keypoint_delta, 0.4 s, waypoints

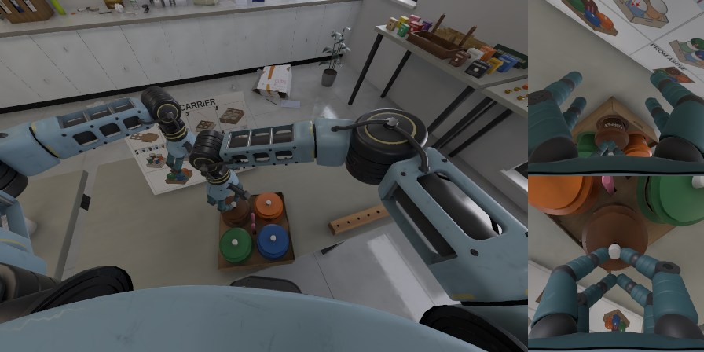R -109 500 244, 0 100 0, -54 0 -84, 10, tips 19 -14 131, 19 12 131, -19 7 129, -19 -6 129. L -235 478 364, 0 100 0, 63 0 77, 79, tips 19 48 131, 19 -47 131, -19 -48 131, -19 48 131. Base. Head 6 56. Camera 630, 0 83 55, 100 0 0

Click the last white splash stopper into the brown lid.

R500506500495500492505500508t500505499i500492497m500498499r500502499 L501500500496500496502500503t500500500i500499500m500499500r500500500 B500500500
